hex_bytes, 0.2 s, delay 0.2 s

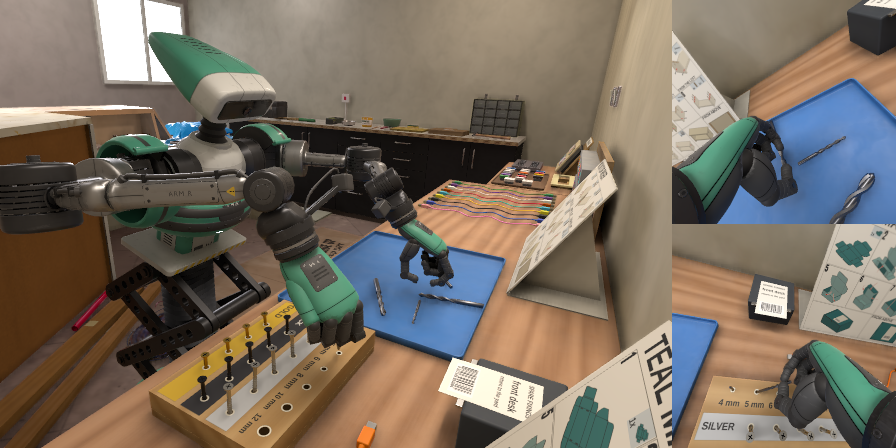R 12 325 491, 5 93 36, 64 25 -73, 0, tips 18 37 106, 19 53 108, 7 44 67, -10 41 60, -21 40 54. L 195 385 761, -2 100 -6, -95 0 32, 12, tips 18 -28 106, 17 -66 108, 7 -44 74, -10 -40 66, -22 -40 59. Base. Camera 426, 1 32 95, 100 -4 0

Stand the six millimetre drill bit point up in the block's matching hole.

7F780F824800800800FFF800800800800800800800800800800800800800800800800800800800800800E16800800800800800800800800800800800800800800800800800800
